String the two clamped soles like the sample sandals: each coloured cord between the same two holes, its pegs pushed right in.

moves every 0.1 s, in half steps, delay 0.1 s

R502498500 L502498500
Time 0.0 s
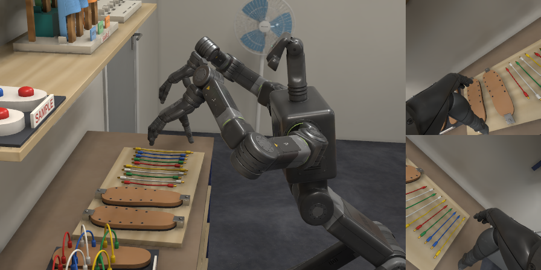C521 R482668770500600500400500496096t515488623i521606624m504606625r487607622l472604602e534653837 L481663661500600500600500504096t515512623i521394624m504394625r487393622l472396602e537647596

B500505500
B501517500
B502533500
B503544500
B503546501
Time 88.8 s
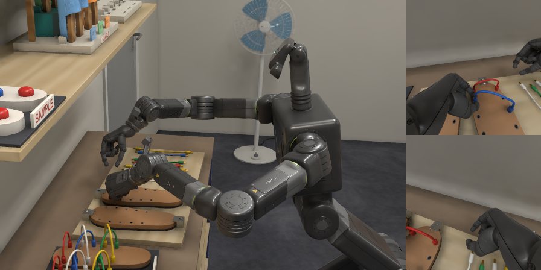C521 R429703704495588453401500511010t515529624i515564626m507544574r490540566l478540559e507678783 L441709660498583556600500503001t514465624i516442626m507455564r490458558l478458552e526682582

hold
Lt503492498i501508497r500499499
Lt503491497i501510496m500500499l500500499
Lt503487496i502514495
L504502501t503478492i503521491
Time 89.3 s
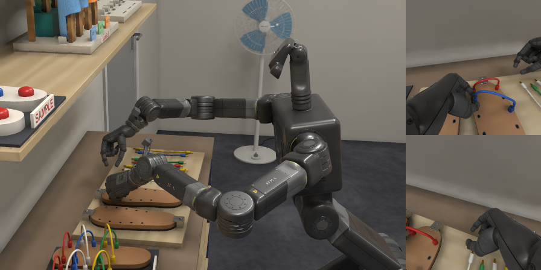C521 R429703704495588453401500511010t515529624i515564626m507544574r490540566l478540559e507678782 L441710660498583556600500503001t515465624i516443625m507455564r490457557l478458552e527682582

L504504501t504470487i505527486
L504508501t504473489i502524488r500500499
L502510500t506473488i497524487m500500499
L500514498t510472487i502526486
L501516494i504525487
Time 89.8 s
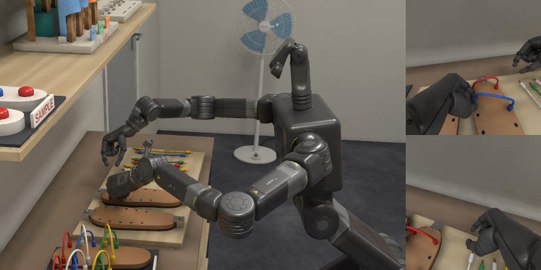C521 R429703704495588453401500511010t515529624i515564626m507544574r490540566l478540559e507678782 L442710660498582557600501503000t510463623i517445624m507455563r490457556l478458551e527683582

L501516492t511472487
hold
L503516494
L504516497
hold
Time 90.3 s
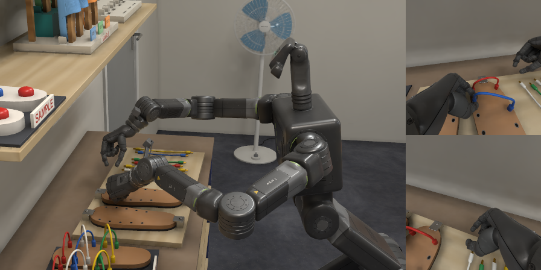C521 R429704704495588453401500511010t515529624i515564626m507544574r490540566l478540559e507678782 L442711660497582557600501503000t512463623i517445625m507455563r490457556l478458551e527683582

L502514498t511471487
L500510498
L498504498
hold
hold
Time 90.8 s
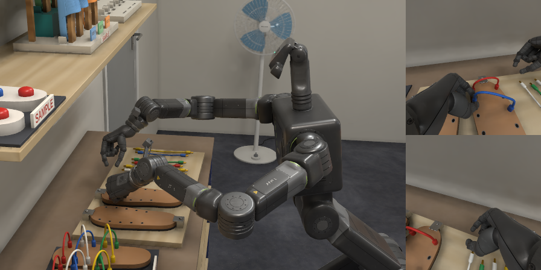C521 R429704704495588453401500511010t515529624i515564626m507544574r490540566l478540559e506678782 L441711660498582556600501503000t514463624i517445625m507455563r490457556l478458551e527683582

hold
Lt506477491i503520491
Lt502492498i501507498
Lt500501500i500499500
Lt500501500
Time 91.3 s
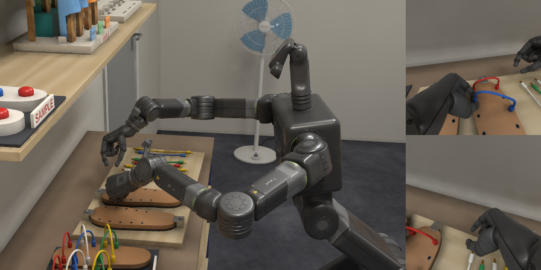C521 R429703704495588453401500511010t515529624i515564626m507544574r490540566l478540559e507678782 L441711660498583556600500503000t514464624i517444625m507455563r490457556l478458551e527683582

Lt500501500i499499500
Lt500502500i499499500
Lt500502499i500498499
Lt500502499
Lt500501500
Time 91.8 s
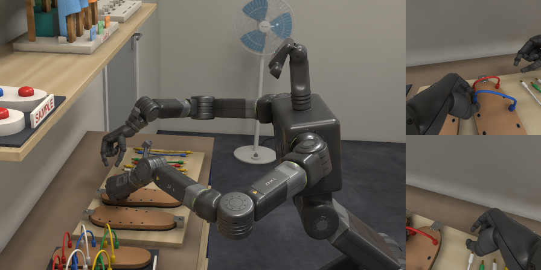C521 R429703704495588453401500511010t515529624i515564626m507544574r490540566l478540559e507678783 L441711660498583556600500503004t514467624i516441625m507455563r490457556l478458551e527683582

hold
L502496502498500502500
L502490502490500501500
L503482504482500500500i499500501m500501505r500501504l500501501
L503478506478500499500i499499501m500501506l501503503
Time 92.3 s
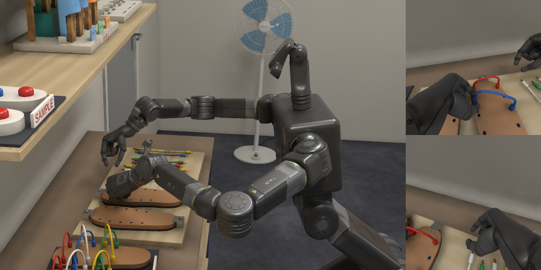C521 R429703704495588454401500511010t515529624i515564626m507544574r490540566l478540559e507678783 L441711660498585552600500503005t514468624i517440624m507455563r490457556l478458551e526682582

L503478506478500499500m499500505r500501503l500501503
L503478504478500499500i499499500m499500502r500502504l501501505
L503480504478500497500t501500500m500500502r500502504l501500504
L504486503486500498500m500500502l501501504
Lm500500502r500500502l500500502e493488505
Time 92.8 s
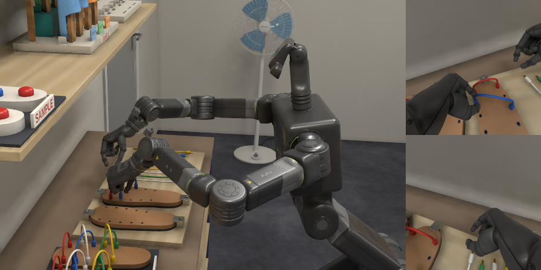C521 R429703704495588453401500511010t515529624i515564626m507544574r490540566l478540559e507678783 L442706660499594535600500503006t515468624i515438625m506456569r490460563l479461557e521676586

Lm500500502r500500502l500500502
Lm500500502
Lt500498500i500502500m500500504r500499501
L500500500t500496500i501504500
L500502498i501504500
